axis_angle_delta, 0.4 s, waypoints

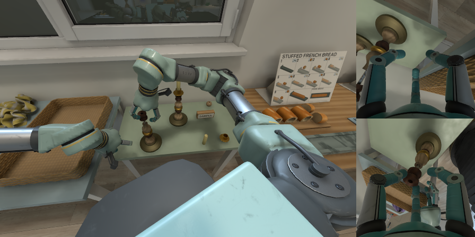R 476 -82 947, 29 19 -94, -88 44 -18, 45, tips 0 -29 147, 32 18 147, -22 14 147. L 455 56 852, 40 -19 -90, -41 84 -36, 50, tips 0 33 147, 29 -17 147, -29 -16 147. Base. Head -29 48. Camera 95 -38 1318, 59 -32 -74, -48 -88 0

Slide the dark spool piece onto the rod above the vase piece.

right position: 0.0 0.1 -2.1; rotation: 0.54 -0.21 0.81 0.8; gripper: 3.0; thumb: 0.0 0.7 -0.2; index: 0.0 0.1 0.0; middle: 0.6 -0.8 -0.3
left position: 0.0 0.0 0.0; gripper: 5.0; thumb: 0.0 0.1 0.0; index: 0.1 -0.1 0.0; middle: 0.0 0.0 0.0
base: 0.0 0.0 0.0
head: 0.1 0.0
